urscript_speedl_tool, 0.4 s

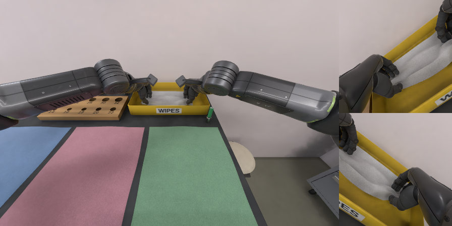R 82 290 430, -14 96 23, -13 -25 96, 18, tips 15 30 124, 21 63 125, 4 63 125, -13 58 122, -28 60 109. L -99 289 433, 13 97 22, -13 24 -96, 25, tips 15 -28 124, 21 -67 125, 4 -67 125, -13 -68 122, -28 -70 110. Base. Head 0 20. Camera 313, 0 66 75, 100 0 0

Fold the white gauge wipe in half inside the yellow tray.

speedl(in_tool([-0.001, -0.001, 0.001, 0.00, 0.00, 0.00]), a=5) # right
rq_move(203) # right
set_thumb([0.000, 0.000, 0.000]) # right
set_index([0.000, 0.000, 0.000]) # right
set_middle([0.000, 0.000, 0.000]) # right
set_ring([0.000, 0.000, 0.000]) # right
set_little([0.000, 0.000, 0.000]) # right
speedl(in_tool([0.000, -0.002, 0.001, 0.02, 0.00, 0.00]), a=5) # left
rq_move(167) # left
set_thumb([0.001, 0.013, 0.000]) # left
set_index([0.000, -0.010, -0.001]) # left
set_middle([0.000, -0.007, 0.000]) # left
set_ring([0.000, -0.007, 0.000]) # left
set_little([0.000, -0.007, 0.000]) # left
set_base([0.000, 0.000, 0.000])
set_head([0.00, 0.00])
